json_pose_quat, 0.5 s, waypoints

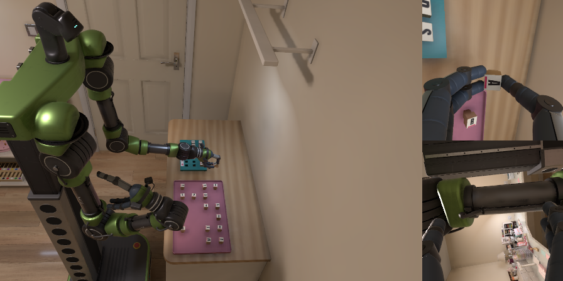R 176 -250 582, -95 29 -11, 10 -4 -99, 126, tips 0 -75 146, 12 74 147, -12 74 147. L 621 300 97, 58 17 -80, 81 -1 59, 17, tips 0 17 144, 12 -17 146, -12 -16 146. Base. Camera 389 -869 1410, 12 71 -69, 99 -7 10
{"right": {"position": [0.176, -0.250, 0.582], "rotation": [0.537, -0.600, -0.441, 0.398], "gripper": 0.126, "thumb": [0.000, -0.075, 0.146], "index": [0.012, 0.074, 0.147], "middle": [-0.012, 0.074, 0.147]}, "left": {"position": [0.621, 0.300, 0.097], "rotation": [0.160, 0.655, 0.686, 0.274], "gripper": 0.017, "thumb": [0.000, 0.017, 0.144], "index": [0.012, -0.017, 0.146], "middle": [-0.012, -0.016, 0.146]}, "base": [0.000, 0.000, 0.000]}

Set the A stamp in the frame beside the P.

{"left": {"position": [0.519, 0.467, 0.086], "rotation": [-0.022, 0.718, 0.692, 0.070], "gripper": 0.002, "thumb": [0.000, 0.007, 0.141], "index": [0.012, -0.009, 0.143], "middle": [-0.012, -0.008, 0.144]}}
